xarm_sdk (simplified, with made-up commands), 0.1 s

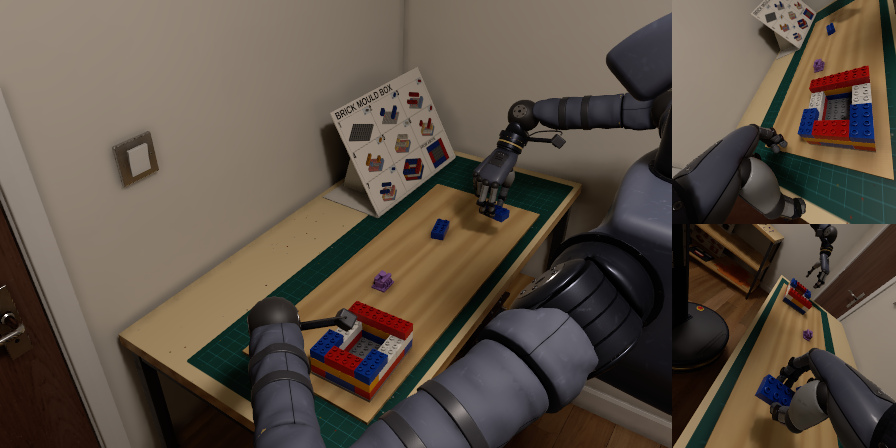R 480 -384 103, 0 0 -100, 6 100 0, 26, tips 15 26 124, 23 67 125, 6 67 125, -10 40 63, -21 39 57. L 480 280 106, 0 0 -100, -77 64 0, 76, tips 15 -1 124, 24 -92 126, 6 -92 125, -10 -40 66, -22 -39 60. Camera -77 727 852, 58 -60 -55, -73 -68 -4
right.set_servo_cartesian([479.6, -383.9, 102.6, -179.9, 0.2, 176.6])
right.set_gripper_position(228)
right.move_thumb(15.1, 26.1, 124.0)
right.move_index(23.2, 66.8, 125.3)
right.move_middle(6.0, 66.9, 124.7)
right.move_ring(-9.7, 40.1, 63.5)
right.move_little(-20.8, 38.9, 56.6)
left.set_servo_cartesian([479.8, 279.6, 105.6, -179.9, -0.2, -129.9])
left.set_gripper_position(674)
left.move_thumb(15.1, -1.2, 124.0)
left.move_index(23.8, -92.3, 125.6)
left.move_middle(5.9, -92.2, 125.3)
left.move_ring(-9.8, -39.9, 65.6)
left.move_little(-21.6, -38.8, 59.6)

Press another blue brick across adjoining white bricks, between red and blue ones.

right.set_servo_cartesian([470.4, -315.7, 109.5, -179.9, 0.2, 165.6])
right.set_gripper_position(94)
right.move_thumb(17.9, 56.3, 112.5)
right.move_index(21.3, 49.6, 120.3)
right.move_middle(6.1, 52.9, 119.7)
right.move_ring(-9.7, 40.2, 61.2)
right.move_little(-19.8, 38.9, 54.6)
left.set_servo_cartesian([480.3, 279.6, 105.9, -179.9, -0.1, -129.9])
left.set_gripper_position(671)
left.move_thumb(15.2, -1.0, 124.0)
left.move_index(23.7, -92.3, 125.4)
left.move_ring(-9.8, -39.9, 65.8)
left.move_little(-21.5, -38.7, 59.7)
